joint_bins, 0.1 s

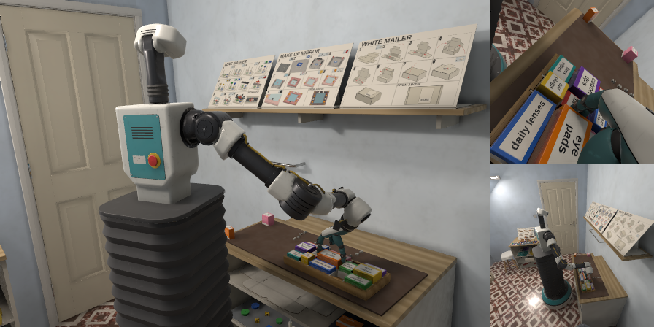R joints -4 52 77 91 -72 -88, 322 -471 71, 1 -1 -100, 39 92 -1, 89, tips 15 -4 124, 24 101 125, 6 100 125, -10 43 56, -22 42 51. Torso joints 460. Base. Camera -891 -733 699, 88 44 -21, 43 -90 -6

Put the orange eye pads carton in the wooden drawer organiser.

128 128 128 128 128 128 197 128 128 128 128 128 128 128 128 128 128 128 128 128 128 128 128 128 128 128
